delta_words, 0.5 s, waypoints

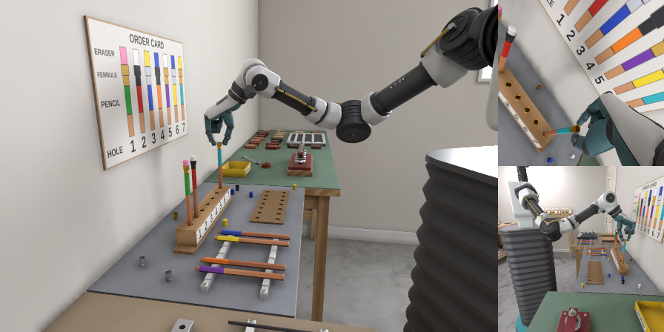R -91 176 946, -2 98 21, -100 0 -7, 8, tips 15 30 124, 15 62 126, 7 44 71, -10 41 63, -21 39 57. Base. Camera 1254, 0 26 97, 100 1 0

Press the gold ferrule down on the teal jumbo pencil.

R left 2 up 15 away 1 tipnear 5 tipright 1 close 6t500507500i501495500m499500503r500499504l500500503 B500500500
